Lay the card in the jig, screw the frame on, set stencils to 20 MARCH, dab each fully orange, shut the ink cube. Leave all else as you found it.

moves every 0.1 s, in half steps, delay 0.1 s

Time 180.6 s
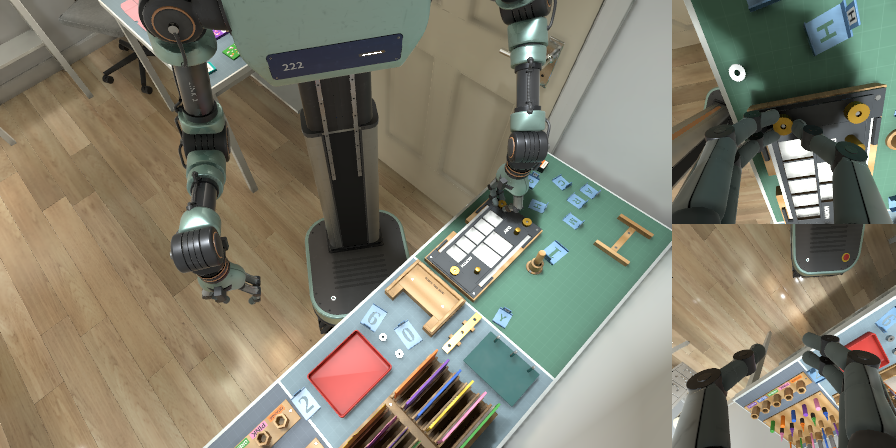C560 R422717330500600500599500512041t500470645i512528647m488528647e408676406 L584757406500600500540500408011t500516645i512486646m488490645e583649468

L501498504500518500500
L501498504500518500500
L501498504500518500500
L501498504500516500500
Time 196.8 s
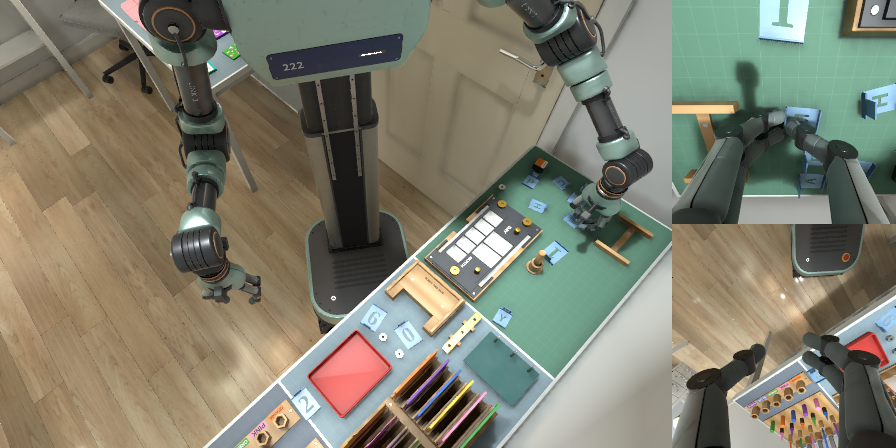C560 R422717330500600500599500512041t500470645i512528647m488528647e408676406 L635760391500600500437500578000t500509645i512494647m488494647e598651441

L476434504499500498500
L447438506497498499500
L411466506497498499500
L388488507497498499500
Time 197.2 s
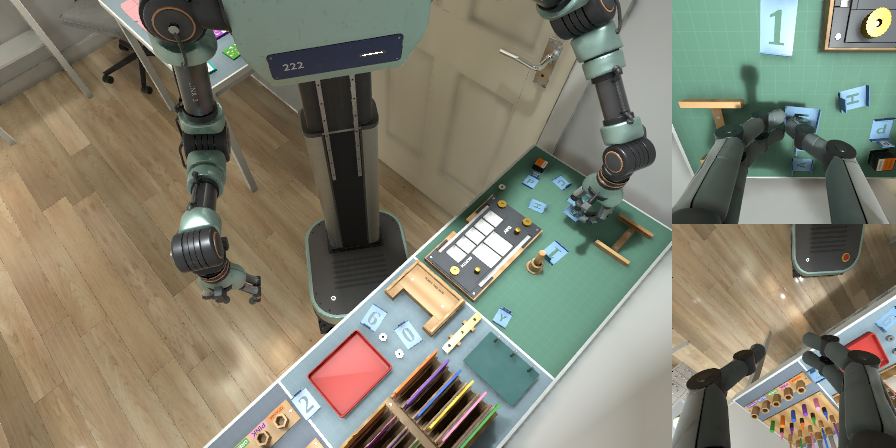C560 R422717331500600500599500512041t500470645i512528647m488528647e408676406 L627749392501600499437501577000t500509646i512493647m488493647e604639450

L386498506496496499500
L388502507495496498500
L388502507497496497500
L394502507
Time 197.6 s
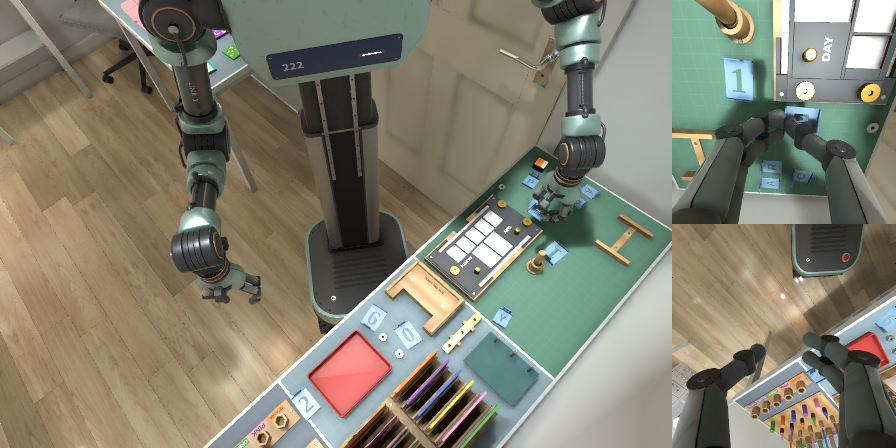C560 R422717330500600500599500512041t500470645i512528647m488528647e408676406 L602749393503600497435505576000t500509646i512493647m488493647e595644459

L405502506497498499500
L419500505497498499500
L437500503497498499500
L461500503
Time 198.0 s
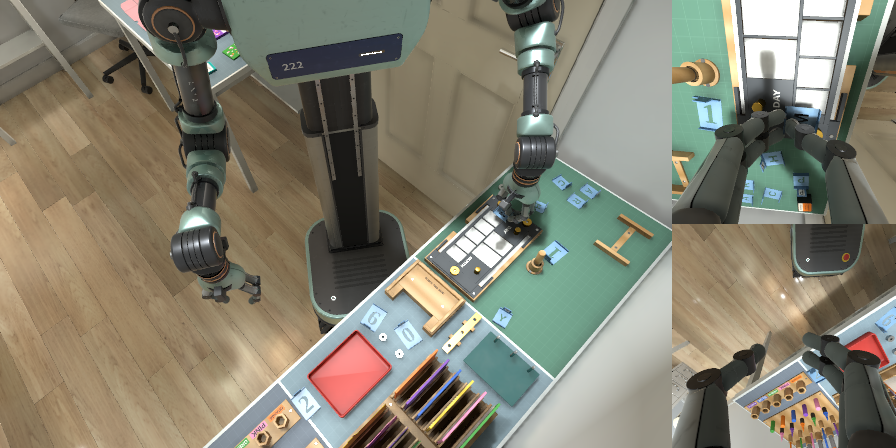C560 R422717331500600500599500512041t500470645i512528647m488528647e408676406 L583749393505600495434507575000t500509646i512493647m488493647e581652466

L482500502
hold
hold
hold
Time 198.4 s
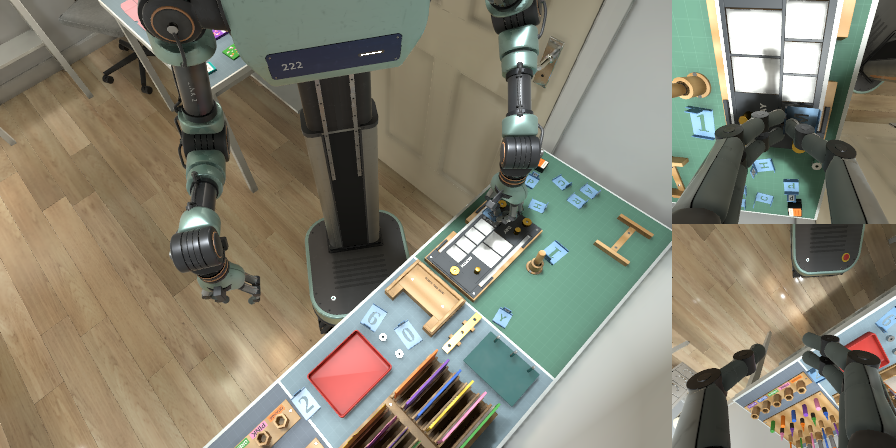C560 R422717331500600500599500512041t500470645i512528647m488528647e408676406 L580749394505600495433507574000t500509646i512493647m488493647e579653467

hold
hold
hold
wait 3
L504506501504500511500
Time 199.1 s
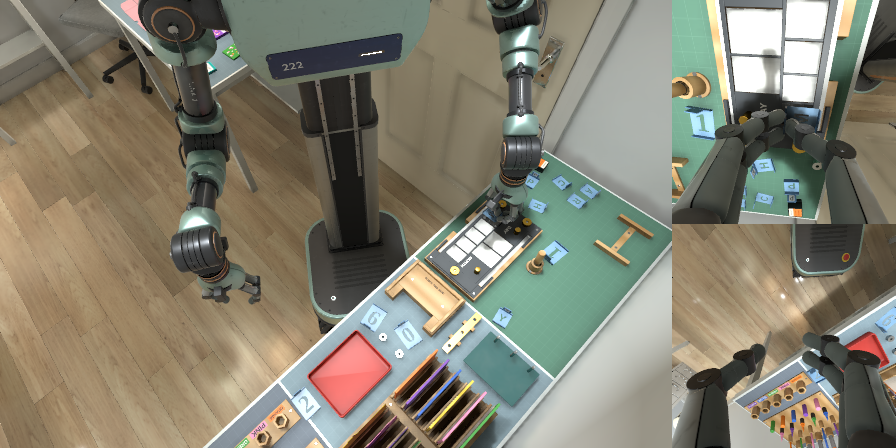C560 R422717331500600500599500512041t500470645i512528647m488528647e408676406 L580749394505600495433507574000t500509646i512493647m488493647e579653467

L508512499505498521500
L512512498506498523500
L510512499505498521500
L504512501
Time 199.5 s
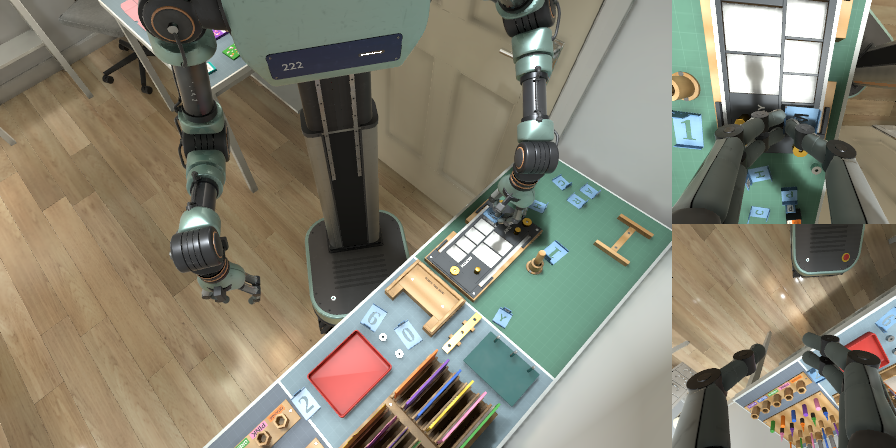C560 R422717330500600500599500512041t500470645i512528647m488528647e408676406 L582752393489599499433493573000t500509646i512493647m488493647e585652461

L500512500
L496508501
L499504503500500500500
L503502501
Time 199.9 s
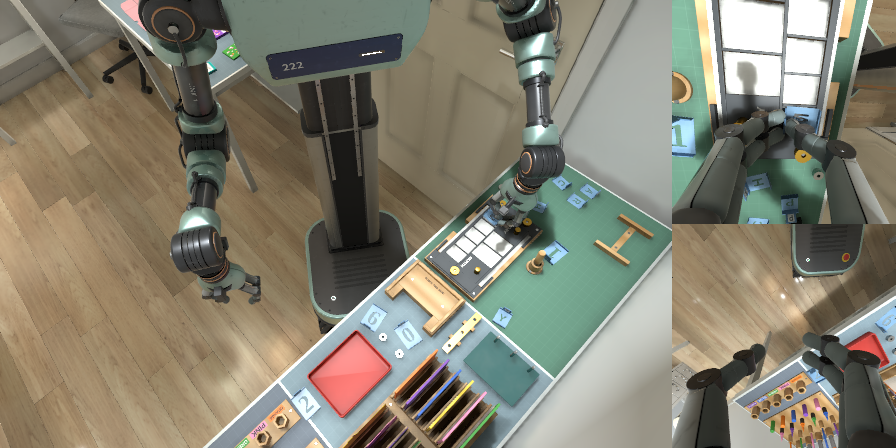C560 R422717331500600500599500512041t500470645i512528647m488528647e408676406 L582755393487599499433492573000t500509646i512493647m488493647e584654461

L506502500
L506500500499500496500
L503500501497500492500
L495502504497500486500
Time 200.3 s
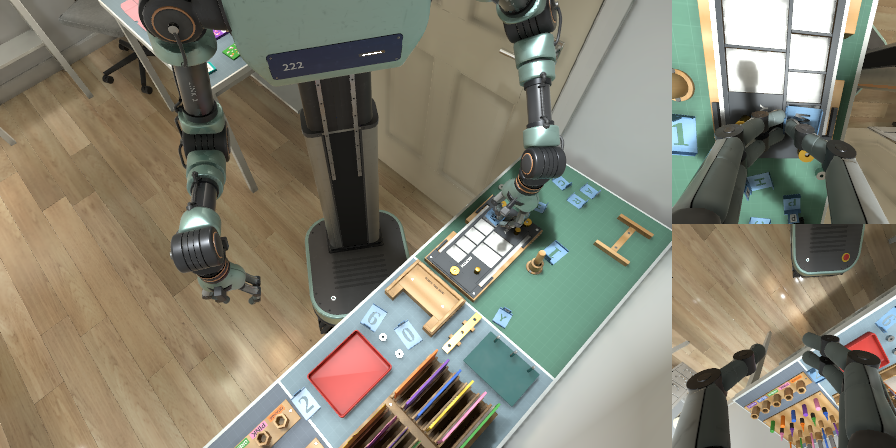C560 R422717330500600500599500512041t500470645i512528647m488528647e408676406 L583755393490599499432494573000t500509646i512493647m488494647e584654461

L493502505497498480500
L493504505495498479500
L492504503492500482500
L493504505494500487500
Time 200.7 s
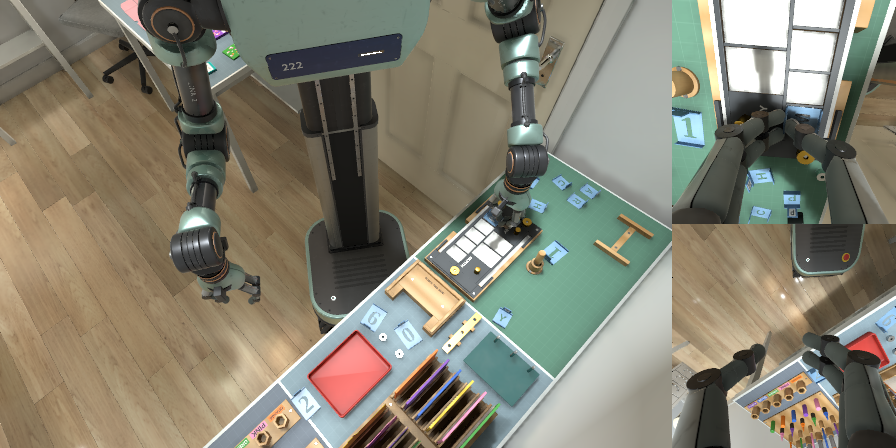C560 R422717331500600500599500512041t500470645i512528647m488528647e408676406 L582756393504600495432506573000t500509646i512493647m488493647e577657464

L495502504495500493500
hold
hold
Lt500497498i500502499m500503498
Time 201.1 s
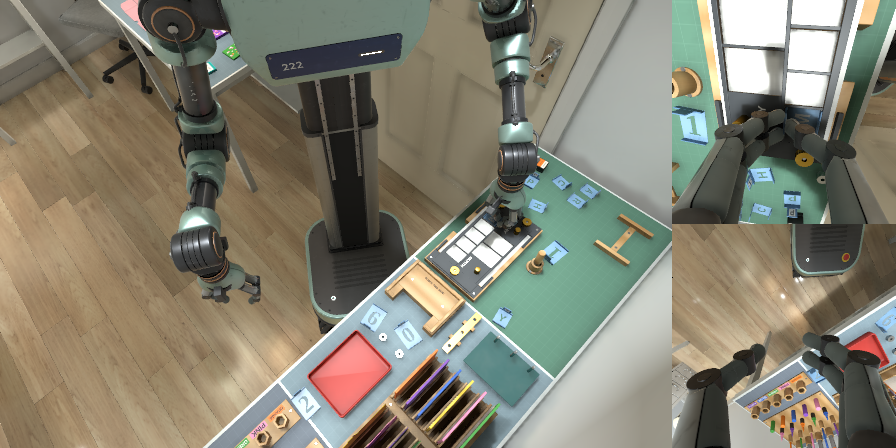C560 R422717331500600500599500512041t500470645i512528647m488528647e408676406 L581756394507600493432510573000t500509646i512493647m488493647e575657466

Lt500499500i500501500m500501500
Lt500501500i500499500m500499500
Lt500502500i500498500m500498500
Lt500504500i500496500m500497500
Lt500505500i500495500m500495500
Lt500506500i500493500m500492500
Lm500494500
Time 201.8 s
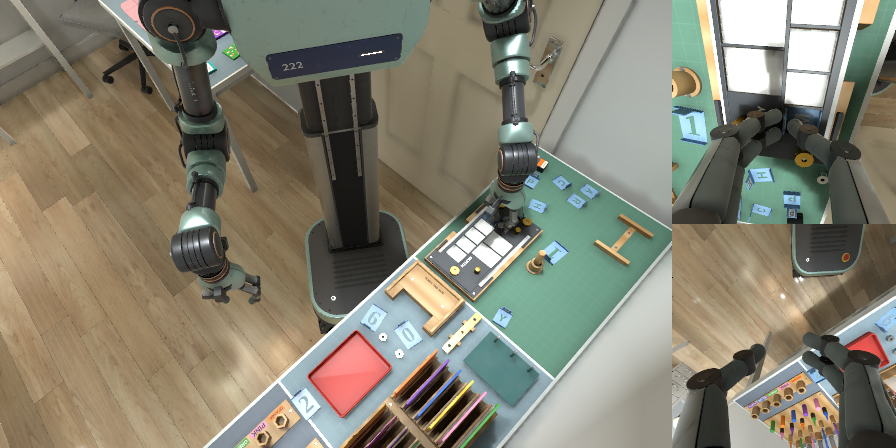C560 R422717331500600500599500512041t500470645i512528647m488528647e408676406 L581756394507600493432510573009t500514646i512488647m488488647e575657466

Li500497500
hold
L500496500
L498482501
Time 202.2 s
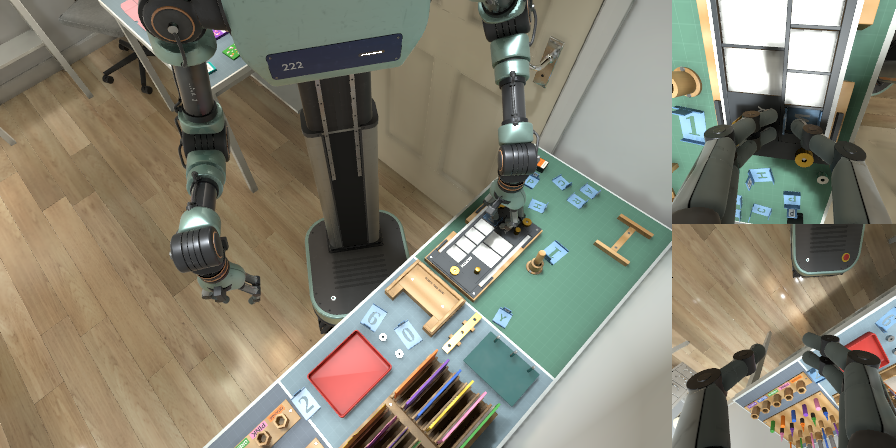C560 R422717331500600500599500512041t500470645i512528647m488528647e408676406 L581756393507600493432510573015t500516646i512485647m488484647e575657466

L503470503
L534464512500502500500
L567464521503504501500
L590484528503504503500
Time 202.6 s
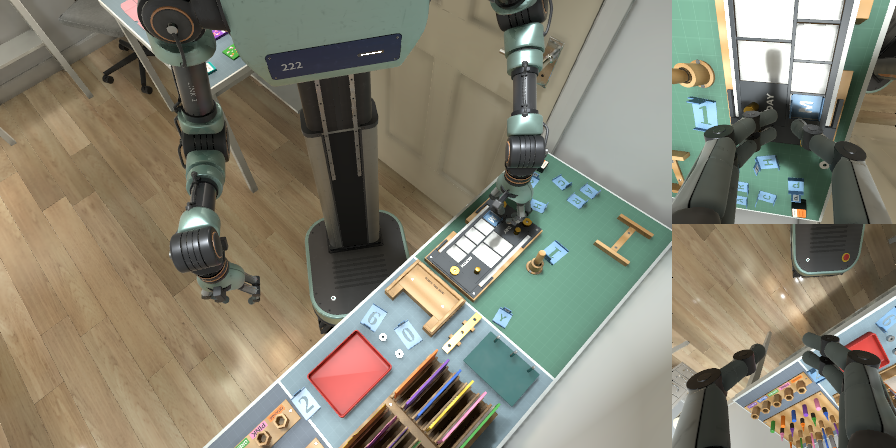C560 R421717331500600500599500512041t500470645i512528647m488528647e408676406 L590749396506600494433509574015t500517646i512485647m488484647e587647466

L607502533503506503500
L611510533503506503500
L614510534503506501500
L612510535503506501500
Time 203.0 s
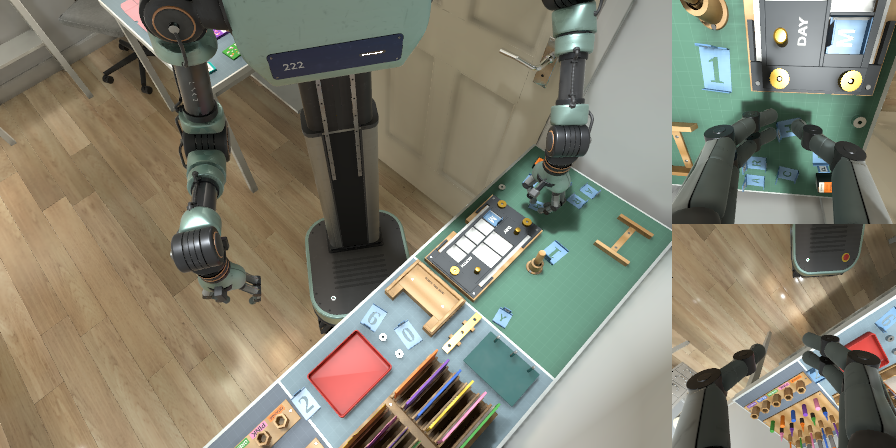C560 R422717330500600500599500512041t500470645i512528647m488528647e407676406 L612751403504600496436506577015t500517646i512485647m488484647e602635459

L607510535503506501500
L609510534503506503500
L609510532503508503500
L602510530503508501500
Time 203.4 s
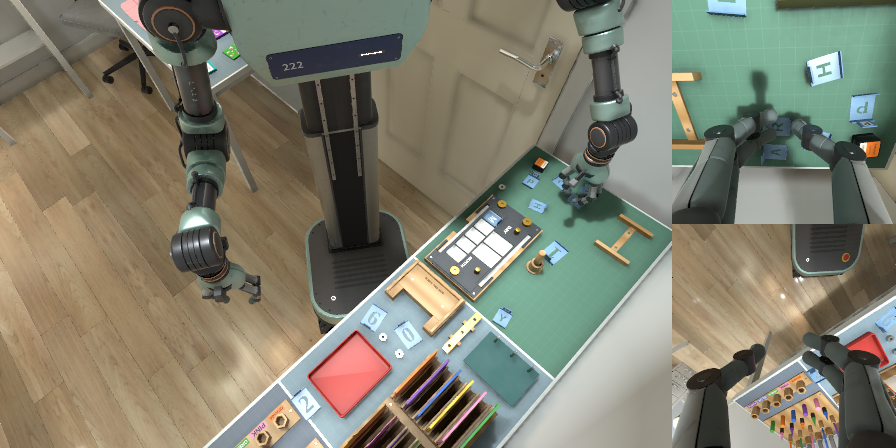C560 R422717331500600500599500512041t500470645i512528647m488528647e407676406 L637754410501600498440503580015t500517646i512485647m488484647e605635453

L593510531504506501500
L575506527
L556504521502504499500
L532502512
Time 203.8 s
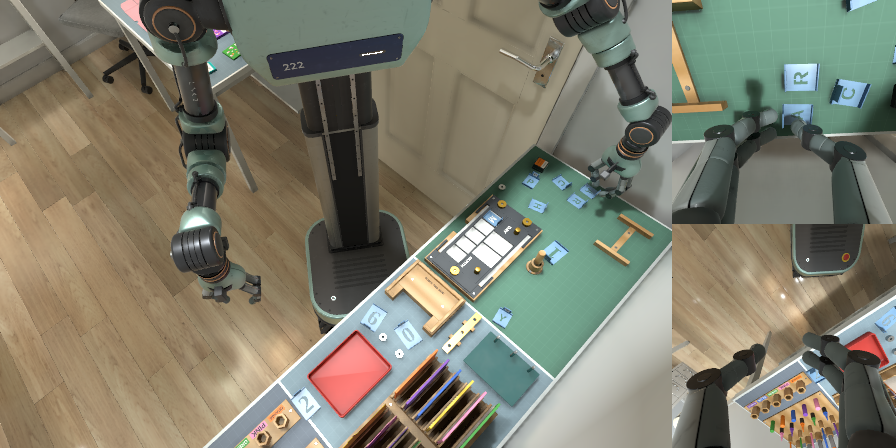C560 R422717330500600500599500512041t500470645i512528647m488528647e407676406 L654756415500600500443500582015t500517646i512485647m488484647e604642445

hold
hold
L497496503500500500500
hold
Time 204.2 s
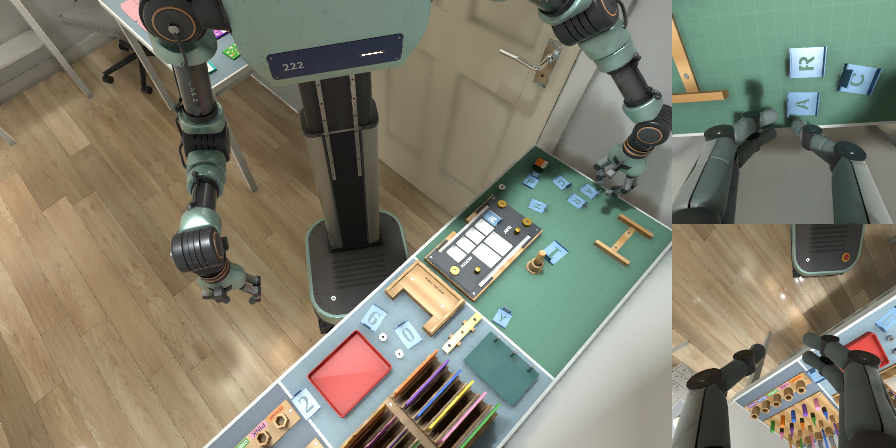C560 R422717331500600500599500512041t500470645i512528647m488528647e408676406 L655756415500600500443500582015t500517646i512485647m488484647e604643444

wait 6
L496498501
hold
hold
hold
L486506496500494500500
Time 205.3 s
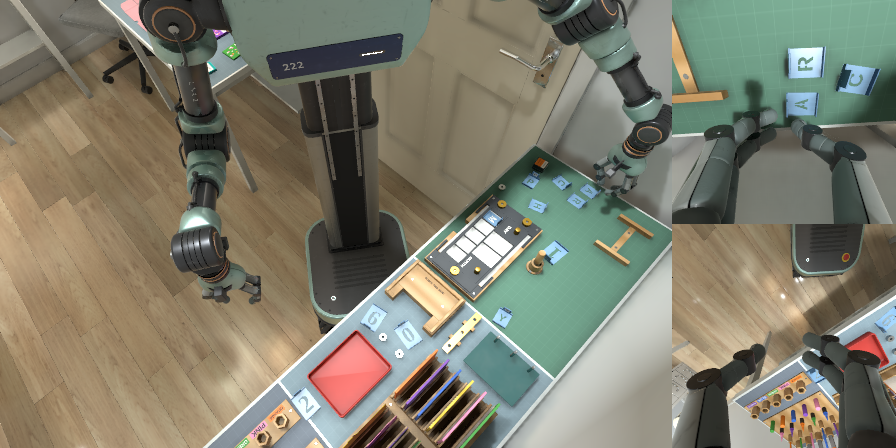C560 R422717331500600500599500512041t500470645i512528647m488528647e408676406 L655756416500600500443500582015t500517646i512485647m488484647e604643444

L477514493500490500500
L482520496500492500500
L491520499
L496512499
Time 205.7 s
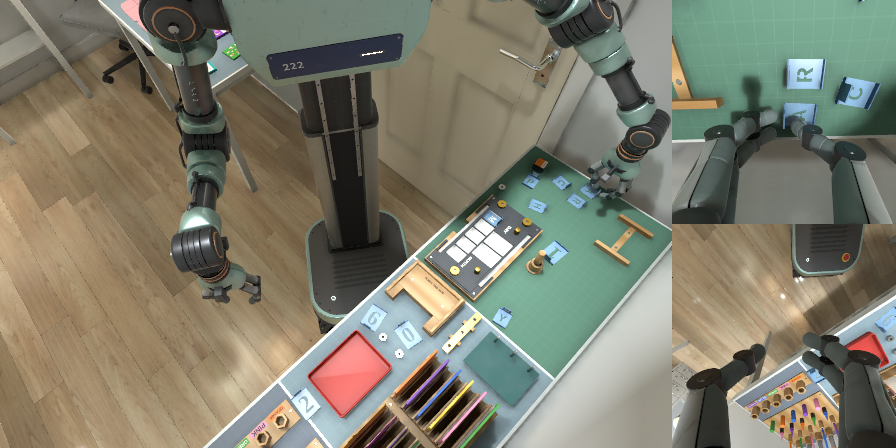C560 R422717331500600500599500512041t500470645i512528647m488528647e408676406 L652760415500600500439500579015t500517646i512485647m488484647e601647443

L498502501
hold
hold
Lt500494500i500506500m500506500
hold
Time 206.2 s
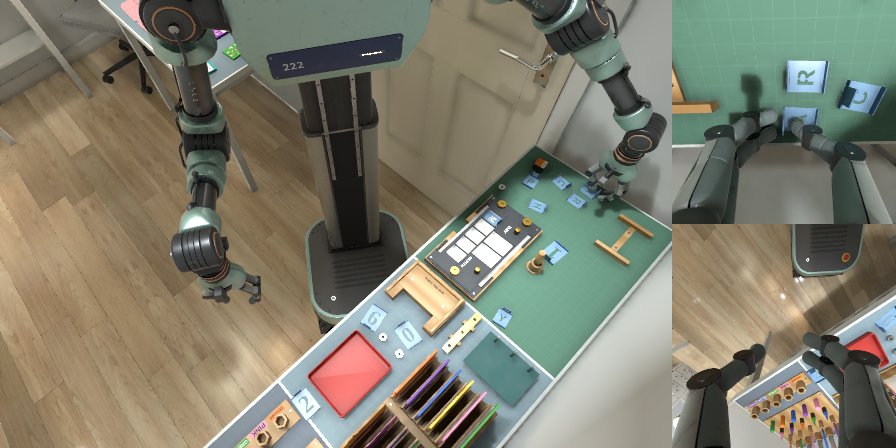C560 R422717331500600500599500512041t500470645i512528647m488528647e408676406 L652761414500600500439500579013t500516646i512486647m488485647e601648442

Li500506500m500507500
L498498501t500494500i500506500m500507500
Lt500495500i500506500m500506500
Lt500499499i500502499m500502499
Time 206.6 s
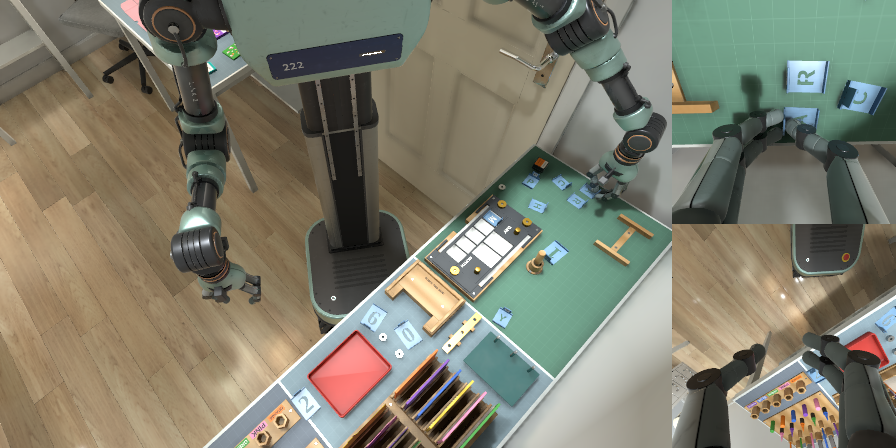C560 R422717330500600500599500512041t500470645i512528647m488528647e408676406 L652761414500600500439500579000t500509646i512492647m488493648e601648442

L499492503t500497498i500503498m500504498
L499480503t500496498i500503498
L486466496499498498500t500495498
L461456486i500503499
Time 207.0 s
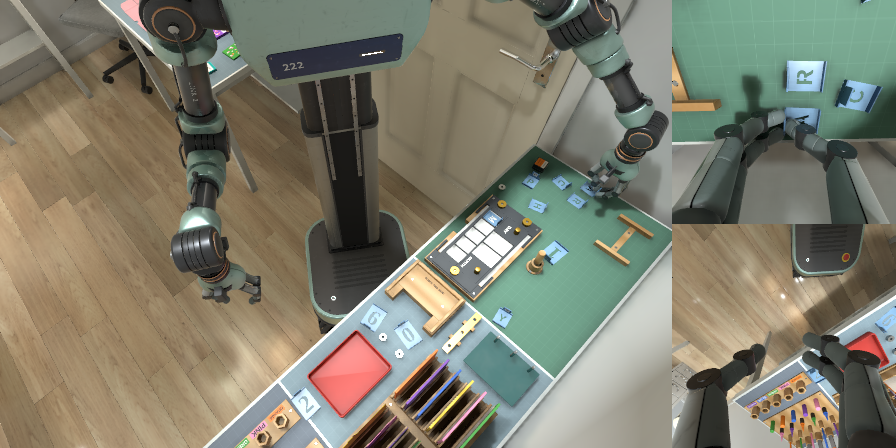C560 R422717330500600500599500512041t500470645i512528647m488528647e408676406 L651757414500600500438500579000t500509645i512493647m488493647e603643446

L433458479
L408470473497498499500
L393480465
L389486462497496499500
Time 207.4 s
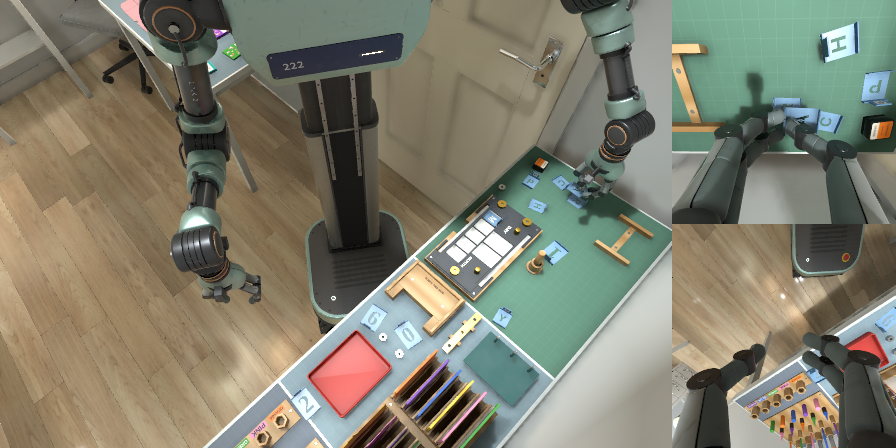C560 R422717331500600500599500512041t500470645i512528647m488528647e407676406 L633751408502600499438502578000t500509645i512493647m488493647e607632454

L388486463
L388486463497496499500
L388486463
L390488464497496499500
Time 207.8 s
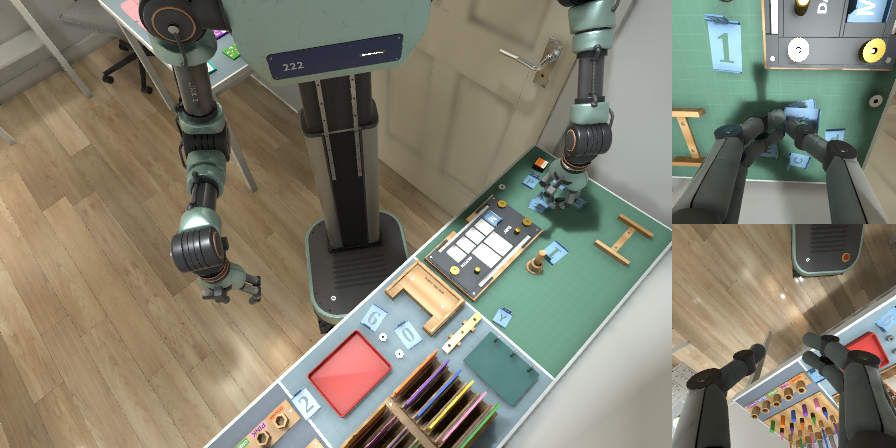C560 R422717330500600500599500512041t500470645i512528647m488528647e408676406 L609748400503600498436504577000t500509645i512493647m488493647e603635458

L389488462
L389488462497498499500
L392488464497498499500
L400490467497498499500
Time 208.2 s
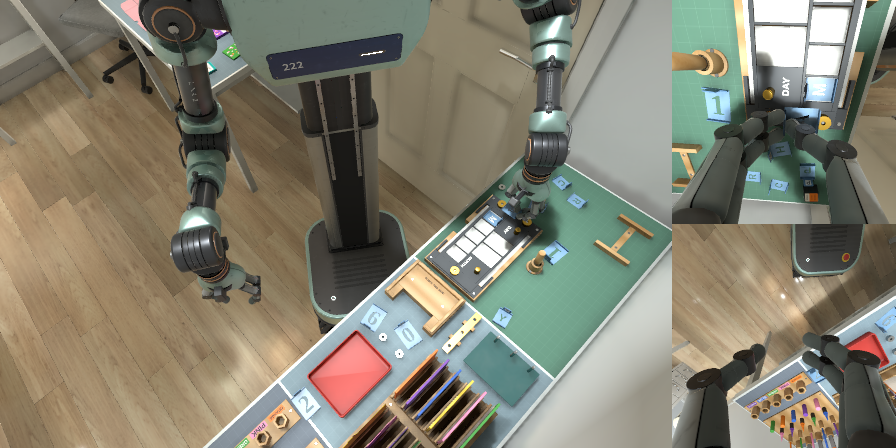C560 R422717331500600500599500512041t500470645i512528647m488528647e408676406 L586746392504600496434506575000t500509645i512493647m488493647e587650464

L419500473498498501500
L448518484498498501500
L472526493
L489518498
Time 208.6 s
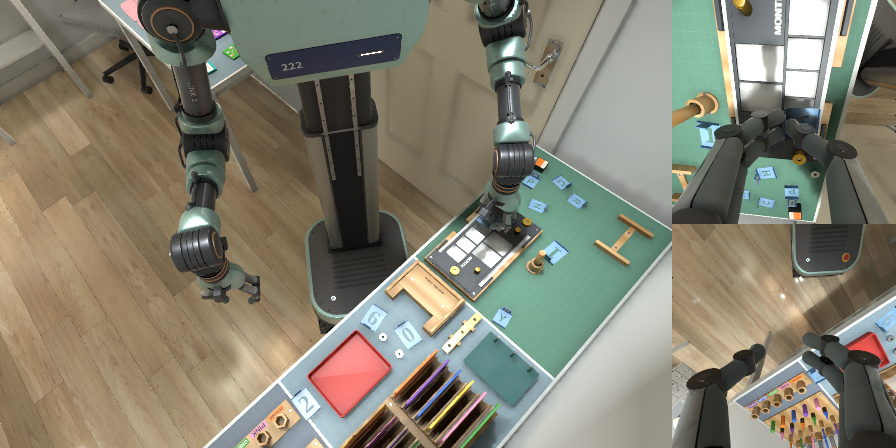C560 R421717330500600500599500512041t500470645i512528647m488528647e408676406 L573749387505600495433507574000t500509645i512493647m488493647e570660464

hold
hold
hold
hold
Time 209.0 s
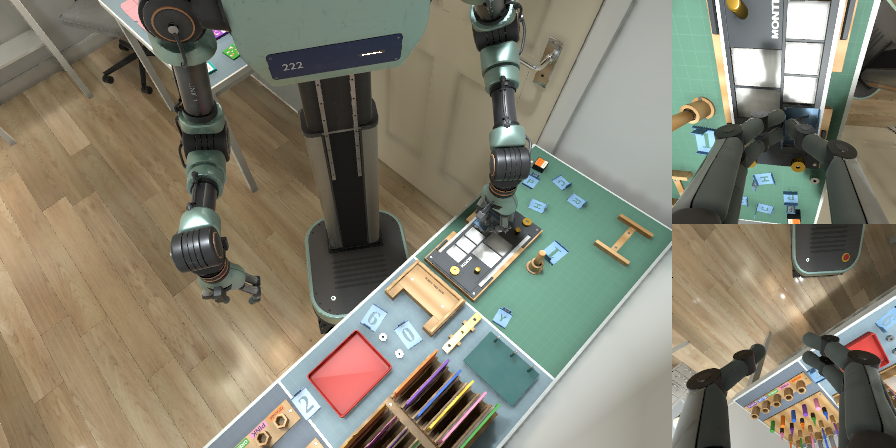C560 R422717331500600500599500512041t500470645i512528647m488528647e408676406 L573750387505600495433507574000t500509645i512493647m488493647e569661463

hold
L503500503
hold
hold
hold
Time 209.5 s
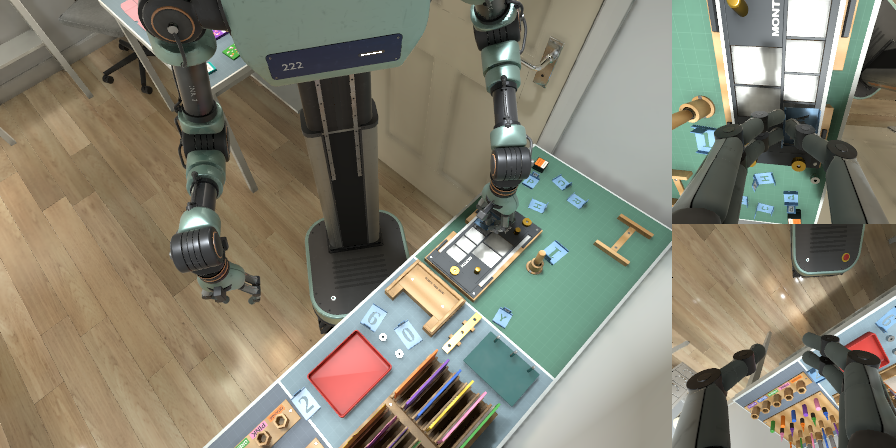C560 R422717331500600500599500512041t500470645i512528647m488528647e408676406 L573750387505600495433507574000t500509645i512493647m488493647e570661463

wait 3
L502504499501502510500
L506510498503504520500
L508512499504504524500
L508510499503502520500
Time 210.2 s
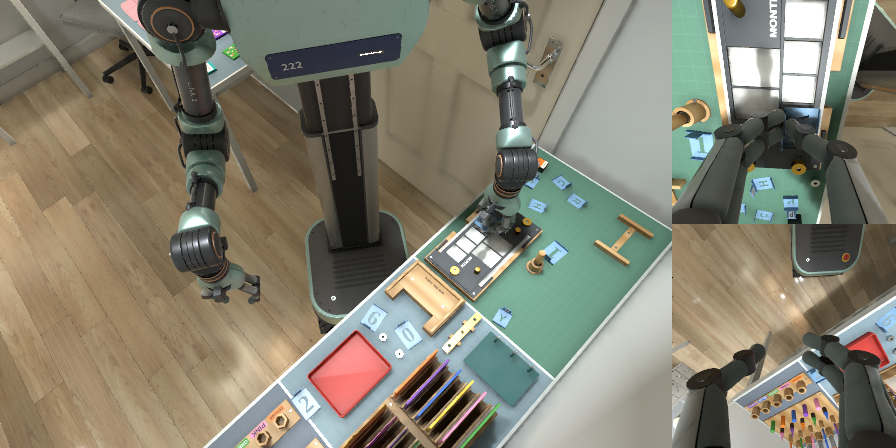C560 R422717331500600500599500512041t500470645i512528647m488528647e408676406 L574751387495600497434499576000t500509645i512493647m488493647e576659461

L504510499502500512500
L500510500
L496508501
L499506503
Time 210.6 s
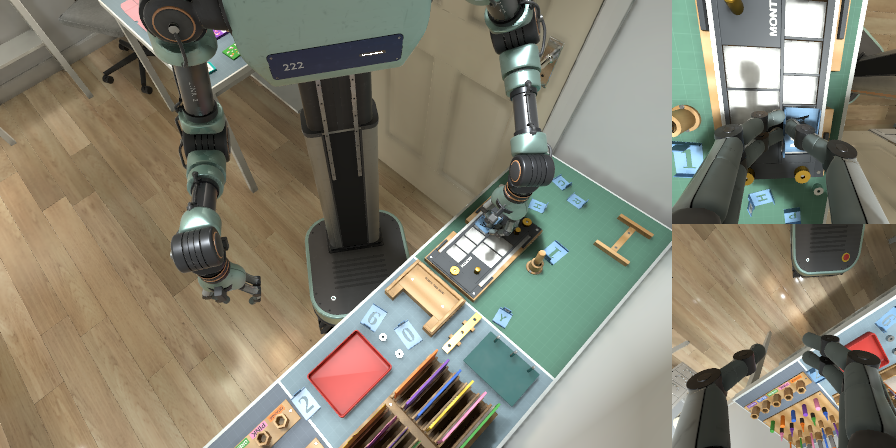C560 R422717330500600500599500512041t500470645i512528647m488528647e408676406 L575754387487599498435493576000t500509645i512493647m488493647e577660459

L504504501
L508502499
L506500500499500496500
L501500502499500492500
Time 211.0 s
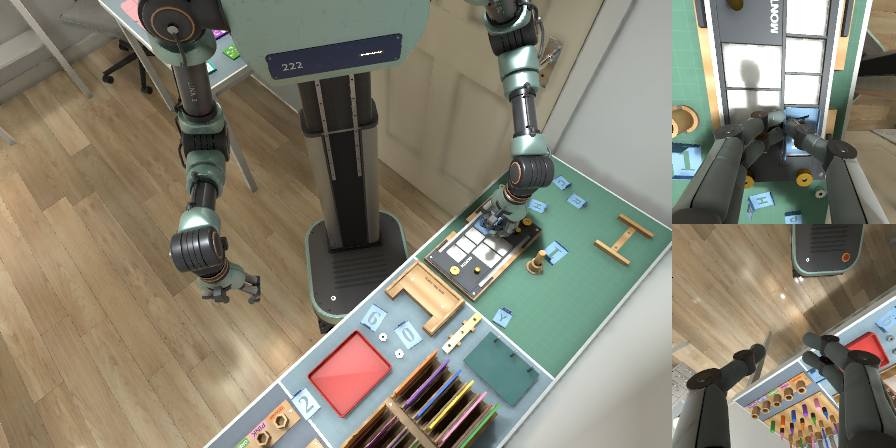C560 R422717331500600500599500512041t500470645i512528647m488528647e408676406 L576755386488599498435494576000t500509645i512493647m488493647e577660458

L495502504497500486500
L493502505495500480500
L493502505495500479500
L493504505493500479500
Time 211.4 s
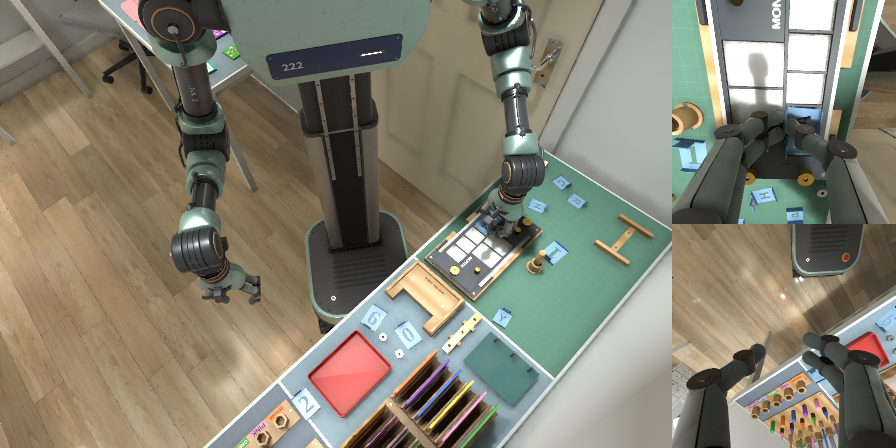C560 R422717330500600500599500512041t500470645i512528647m488528647e408676406 L575756387499600495435503576000t500509645i512493647m488493647e570662461

L493504505493500486500
hold
L498500501497500499500
hold
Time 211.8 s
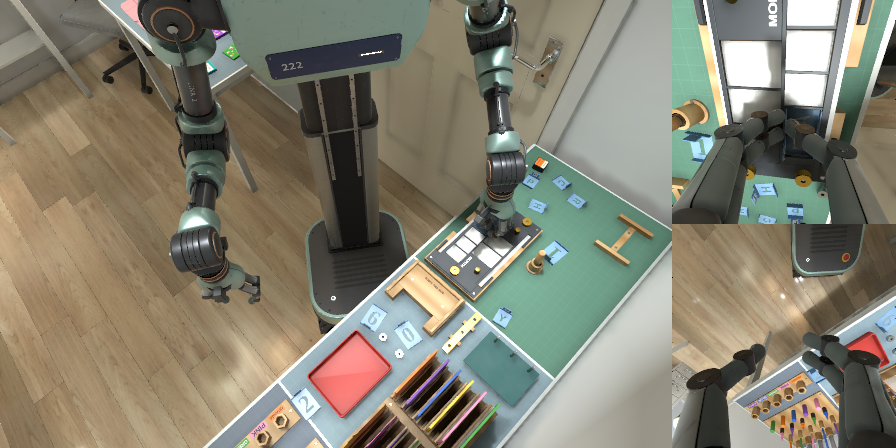C560 R422717331500600500599500512041t500470645i512528647m488528647e408676406 L574756387507599492435511575000t500509645i512493647m488493647e566663463

hold
hold
hold
hold
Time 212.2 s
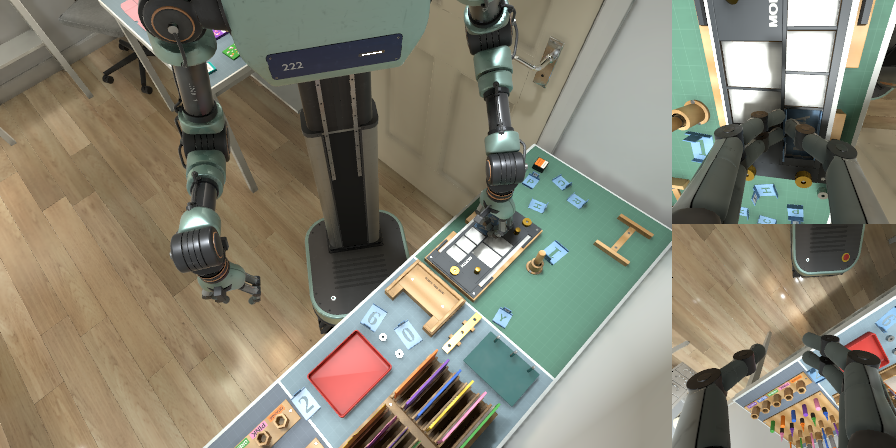C560 R422717331500600500599500512041t500470645i512528647m488528647e408676406 L574756387507599491435511575000t500509645i512493647m488493647e566663463

Lt500498499i500502499m500502499
Lt500499500i500501500m500501500
Lt500502500i500498500m500498500
Lt500503500i500497500m500497500
Lt500504500i500496500m500496500
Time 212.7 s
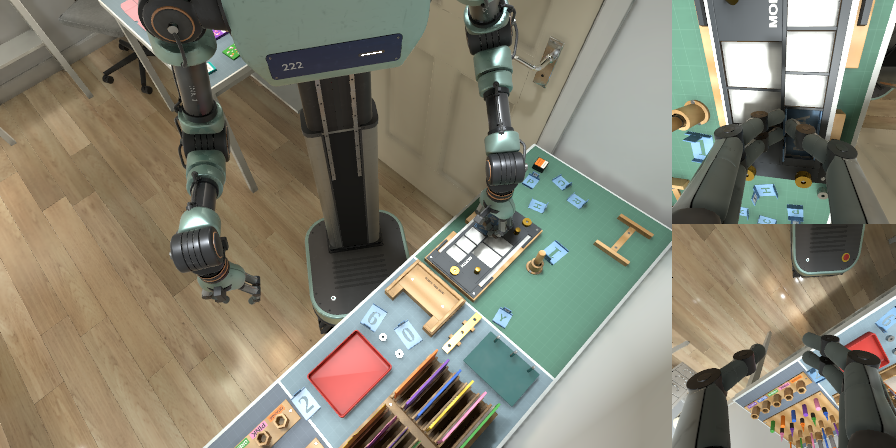C560 R422717331500600500599500512041t500470645i512528647m488528647e408676406 L574756387507599491435511575001t500510645i512492647m488492647e566663463

Lt500506500i500493500m500492500
hold
hold
hold
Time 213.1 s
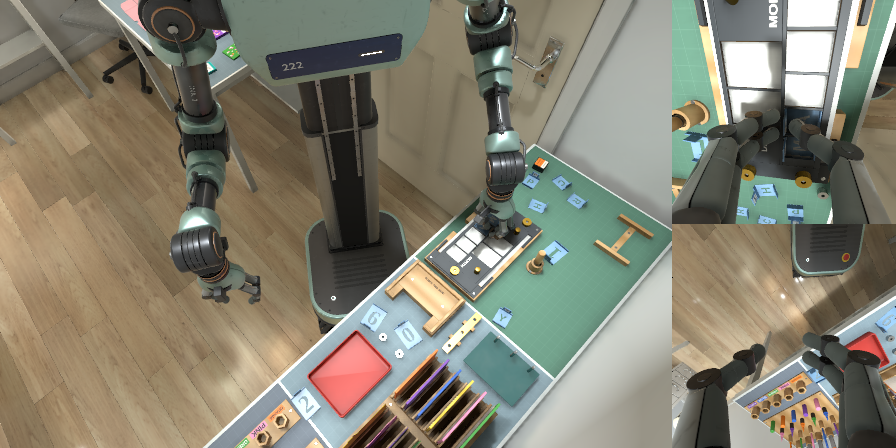C560 R422717331500600500599500512041t500470645i512528647m488528647e408676406 L574756387507599491435511575013t500516645i512486647m488485647e566663463

hold
L501490502
L499476503
L517464507
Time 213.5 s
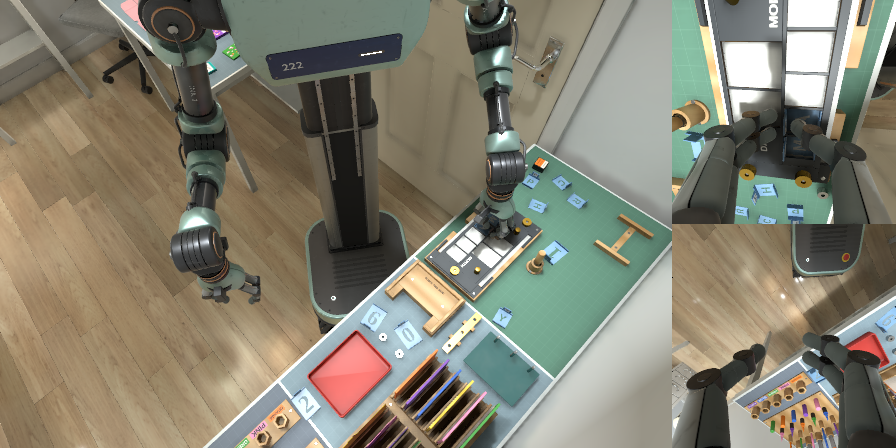C560 R422717330500600500599500512041t500470645i512528647m488528647e408676406 L574755387507599491435512575015t500516645i512484647m488484647e567662464

L548460517503502501500
L579468525
L600486531503504503500
L611500533506504504500
